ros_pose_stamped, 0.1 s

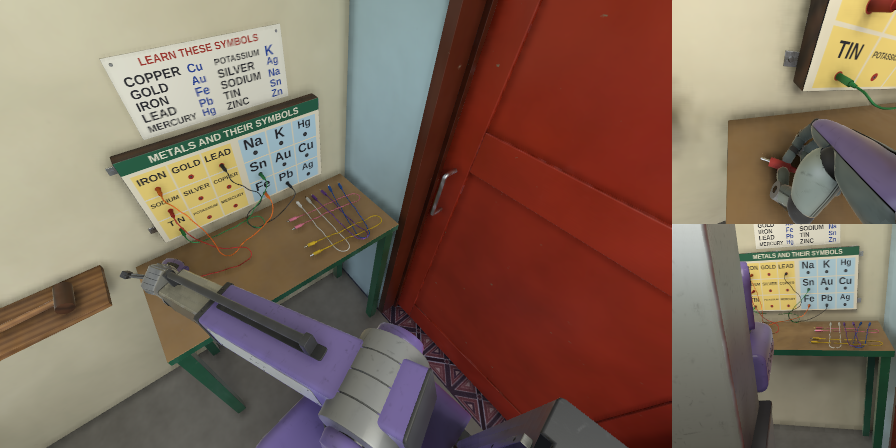R 770 159 1, 28 35 -89, 69 -73 -7, 0, tips 18 37 104, 19 58 103, 7 31 73, -8 28 66, -17 30 58. Base. Camera 13 117 854, 48 -46 -74, -69 -72 0
pose: {position: {x: 0.7696, y: 0.1589, z: 0.0009}, orientation: {x: -0.907, y: -0.353, z: -0.200, w: 0.114}}
gripper: {position: 0.0000}
thumb: {thumb_x: 0.0178, thumb_y: 0.0369, thumb_z: 0.1040}
index: {index_x: 0.0190, index_y: 0.0577, index_z: 0.1030}
middle: {middle_x: 0.0068, middle_y: 0.0312, middle_z: 0.0733}
ring: {ring_x: -0.0078, ring_y: 0.0282, ring_z: 0.0664}
little: {little_x: -0.0167, little_y: 0.0301, little_z: 0.0578}
base: {forward: 0.0000, left: 0.0000, turn_left: 0.000}

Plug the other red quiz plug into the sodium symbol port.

pose: {position: {x: 0.7675, y: 0.1583, z: 0.0137}, orientation: {x: -0.907, y: -0.353, z: -0.200, w: 0.114}}
gripper: {position: 0.0002}
thumb: {thumb_x: 0.0188, thumb_y: 0.0399, thumb_z: 0.1020}
index: {index_x: 0.0200, index_y: 0.0547, index_z: 0.1020}
middle: {middle_x: 0.0068, middle_y: 0.0315, middle_z: 0.0712}
ring: {ring_x: -0.0078, ring_y: 0.0285, ring_z: 0.0634}
little: {little_x: -0.0165, little_y: 0.0312, little_z: 0.0567}
base: {forward: 0.0001, left: 0.0000, turn_left: 0.000}
